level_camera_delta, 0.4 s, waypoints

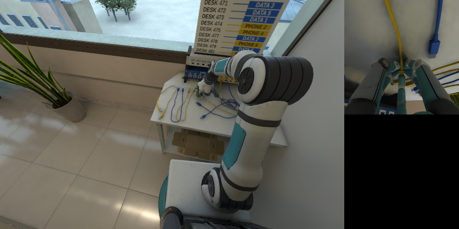R 206 598 607, -13 97 19, -94 -18 29, 18, tips 0 -14 145, 13 -4 146, 8 10 146, -14 19 144, -12 -5 147. Base. Camera 616, 0 81 59, 100 0 0

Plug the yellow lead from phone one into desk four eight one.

R500498499499500500485t500514493i479506487m486482485r512484490l523508484
